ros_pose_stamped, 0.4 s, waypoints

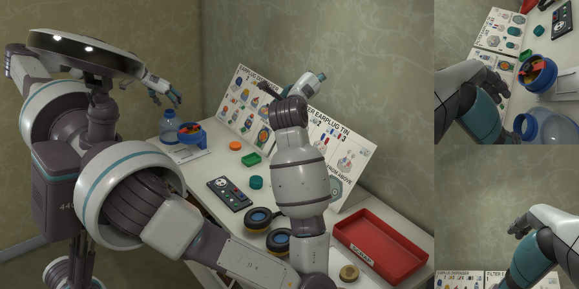R 641 -70 561, 39 74 -55, 89 -15 43, 119, tips 21 -14 152, 30 130 154, 6 130 155. L 607 641 203, 37 8 -92, -54 83 -14, 69, tips 21 -13 153, 33 -103 155, 9 -103 155. Camera -253 -874 1193, 49 65 -58, 80 -60 0
right_pose: {position: {x: 0.6407, y: -0.0703, z: 0.5607}, orientation: {x: -0.605, y: -0.638, z: -0.459, w: 0.126}}
right_gripper: {position: 0.1190}
right_thumb: {thumb_x: 0.0213, thumb_y: -0.0136, thumb_z: 0.1519}
right_index: {index_x: 0.0299, index_y: 0.1296, index_z: 0.1536}
right_middle: {middle_x: 0.0058, middle_y: 0.1303, middle_z: 0.1545}
left_pose: {position: {x: 0.6073, y: 0.6405, z: 0.2028}, orientation: {x: -0.291, y: 0.937, z: -0.016, w: 0.194}}
left_gripper: {position: 0.0691}
left_thumb: {thumb_x: 0.0210, thumb_y: -0.0134, thumb_z: 0.1533}
left_index: {index_x: 0.0335, index_y: -0.1028, index_z: 0.1548}
left_middle: {middle_x: 0.0087, middle_y: -0.1029, middle_z: 0.1547}

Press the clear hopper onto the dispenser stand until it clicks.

right_pose: {position: {x: 0.6412, y: -0.0703, z: 0.5605}, orientation: {x: -0.607, y: -0.637, z: -0.458, w: 0.124}}
right_thumb: {thumb_x: 0.0212, thumb_y: -0.0135, thumb_z: 0.1519}
right_index: {index_x: 0.0300, index_y: 0.1295, index_z: 0.1536}
right_middle: {middle_x: 0.0057, middle_y: 0.1302, middle_z: 0.1545}
left_pose: {position: {x: 0.6082, y: 0.6458, z: 0.1914}, orientation: {x: -0.289, y: 0.936, z: -0.014, w: 0.199}}
left_gripper: {position: 0.0695}
left_thumb: {thumb_x: 0.0212, thumb_y: -0.0128, thumb_z: 0.1533}
left_index: {index_x: 0.0334, index_y: -0.1030, index_z: 0.1549}
left_middle: {middle_x: 0.0086, middle_y: -0.1031, middle_z: 0.1548}
